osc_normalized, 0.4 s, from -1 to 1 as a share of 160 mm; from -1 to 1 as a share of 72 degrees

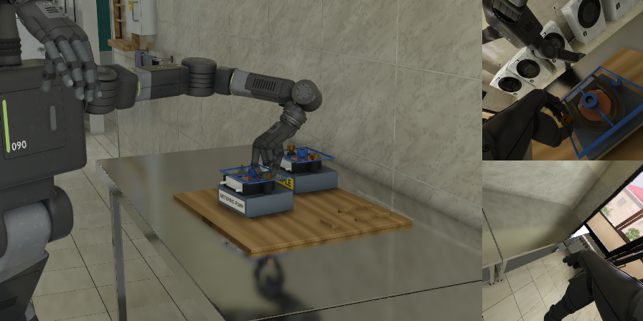R 463 -198 451, 0 0 -100, 100 0 0, 96, tips 15 -12 123, 21 106 124, 4 106 125, -13 107 122, -28 104 102. L 258 566 120, 1 0 -100, 47 88 0, 15, tips 20 -32 124, 24 -64 126, 5 -60 124, -10 -43 56, -22 -42 51. Camera 1436 -936 616, -63 74 -23, 77 64 -2

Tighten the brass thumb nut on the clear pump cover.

[0.002, 0.000, -0.001, 0.000, 0.002, 0.000, -1.00, 0.000, 0.000, 0.000, 0.000, 0.000, 0.000, 0.000, 0.000, 0.000, 0.000, 0.000, 0.000, 0.000, 0.000, 0.000, -0.001, -0.002, 0.000, 0.001, -0.001, -0.193, 0.99, -0.025, 0.005, -0.001, -0.002, 0.010, -0.005, 0.000, 0.000, 0.000, 0.000, 0.000, 0.000, 0.000, 0.000, 0.000]
